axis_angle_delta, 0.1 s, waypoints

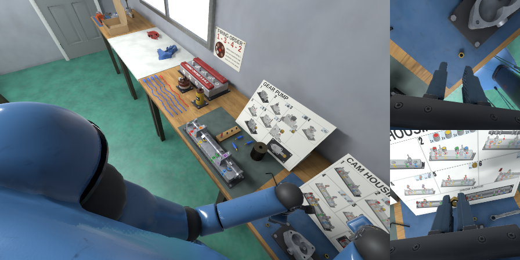R 441 -362 244, 55 -39 -74, -58 -81 0, 12. L 393 -140 105, 5 -12 -99, -99 -15 -3, 29. Base. Camera 95 39 846, 54 32 -78, 51 -86 0

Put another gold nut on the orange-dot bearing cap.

right position: 0.0 0.0 0.0; rotation: -0.84 -0.55 0.00 0.2; gripper: 0.0
left position: -1.0 -1.4 -3.1; rotation: 0.79 0.32 -0.52 7.7
base: 0.0 0.0 0.0
